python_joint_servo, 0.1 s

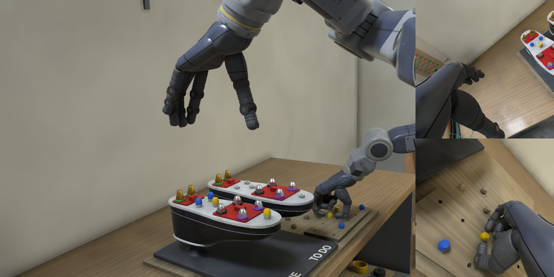R joints 81 52 -108 95 37 -44 21, 475 -287 15, 0 0 -100, 99 16 0, 12, tips 17 27 107, 18 66 108, 7 43 74, -10 40 66, -22 39 60. L joints -44 102 57 123 -81 -104 -76, 392 266 381, 0 0 -100, -100 0 0, 96, tips 15 12 123, 21 -106 124, 4 -106 125, -13 -107 122, -28 -104 102. Torso joints 675. Base. Camera 2 747 482, 64 -74 -20, -77 -64 -6
right.servo_j([1.419, 0.914, -1.881, 1.659, 0.646, -0.764, 0.370])
right.gripper.move(0.012)
right.move_thumb(0.017, 0.027, 0.107)
right.move_index(0.018, 0.066, 0.108)
right.move_middle(0.007, 0.043, 0.074)
right.move_ring(-0.010, 0.040, 0.066)
right.move_little(-0.022, 0.039, 0.060)
left.servo_j([-0.761, 1.789, 1.001, 2.138, -1.418, -1.811, -1.335])
left.gripper.move(0.096)
left.move_thumb(0.015, 0.012, 0.123)
left.move_index(0.021, -0.106, 0.124)
left.move_middle(0.004, -0.106, 0.125)
left.move_ring(-0.013, -0.107, 0.122)
left.move_little(-0.028, -0.104, 0.102)
torso.move(0.675)
base.move(0.000, 0.000, 0.000)

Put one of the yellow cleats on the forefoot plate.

right.servo_j([1.419, 0.914, -1.882, 1.657, 0.646, -0.764, 0.370])
right.gripper.move(0.006)
right.move_thumb(0.017, 0.032, 0.107)
right.move_index(0.018, 0.061, 0.108)
right.move_middle(0.007, 0.044, 0.073)
right.move_ring(-0.010, 0.040, 0.065)
left.servo_j([-0.761, 1.788, 1.001, 2.138, -1.418, -1.811, -1.334])
